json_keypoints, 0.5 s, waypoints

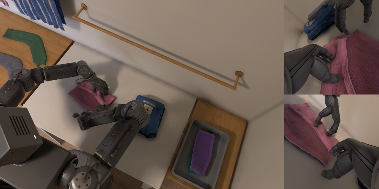R 407 -23 831, 9 0 -100, 100 -4 9, 51, tips 12 8 104, 18 71 106, 3 72 106, -11 71 102, -23 73 92. L 523 48 817, -10 0 -99, -9 100 1, 44, tips 13 -11 104, 18 -67 106, 4 -67 105, -10 -68 102, -23 -69 92. Base. Camera 94 -347 1999, 41 12 -90, 44 -90 8
{"right": {"points": [395.8, -23.2, 950.7, 371.5, -22.0, 827.9, 442.2, -24.7, 834.5], "thumb": [12.2, 7.8, 104.4], "index": [17.9, 71.4, 105.6], "middle": [3.4, 71.5, 105.6], "ring": [-11.0, 71.4, 102.1], "little": [-23.3, 73.0, 91.6]}, "left": {"points": [534.8, 47.8, 936.7, 519.8, 79.3, 817.5, 525.6, 15.7, 817.1], "thumb": [12.8, -10.8, 104.5], "index": [17.8, -67.0, 106.0], "middle": [3.5, -67.4, 105.0], "ring": [-10.5, -68.0, 102.0], "little": [-22.9, -69.5, 92.0]}, "base": [0.0, 0.0, 0.000]}

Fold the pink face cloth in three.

{"right": {"points": [384.4, -25.7, 951.2, 356.5, -25.1, 829.2, 427.1, -26.1, 833.6], "thumb": [12.2, 7.7, 104.4], "index": [17.8, 71.3, 105.6], "middle": [3.4, 71.7, 105.6], "ring": [-10.9, 70.8, 102.1], "little": [-23.2, 73.0, 91.6]}, "left": {"points": [534.8, 47.4, 934.4, 519.5, 80.1, 815.4, 525.3, 15.1, 814.7], "thumb": [13.5, -10.9, 104.5], "index": [16.8, -68.1, 105.0], "middle": [2.5, -69.4, 106.0], "ring": [-10.5, -68.1, 102.1], "little": [-22.8, -69.7, 91.9]}, "base": [0.0, -0.1, 0.000]}
